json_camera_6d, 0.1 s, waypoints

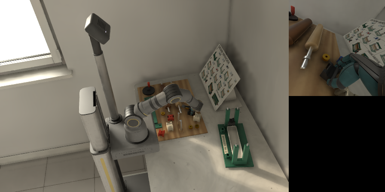R 331 106 2072, -13 65 75, 40 -66 64, 31, tips 13 15 105, 17 59 105, 3 59 105. Base. Camera 2283, -12 -73 -67
{"arm": {"position": [0.331, 0.106, 2.072], "rotation": [-0.907, -0.381, 0.178, 0.401, -0.657, 0.638], "gripper": 0.031, "thumb": [0.013, 0.015, 0.105], "index": [0.017, 0.059, 0.105], "middle": [0.003, 0.059, 0.105]}, "base": [0.000, 0.000, 0.000]}

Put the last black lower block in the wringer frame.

{"arm": {"position": [0.329, 0.096, 2.063], "rotation": [-0.908, -0.377, 0.184, 0.401, -0.653, 0.642], "gripper": 0.017, "thumb": [0.016, 0.043, 0.096], "index": [0.017, 0.041, 0.099], "middle": [0.003, 0.049, 0.102]}, "base": [0.000, 0.000, 0.000]}
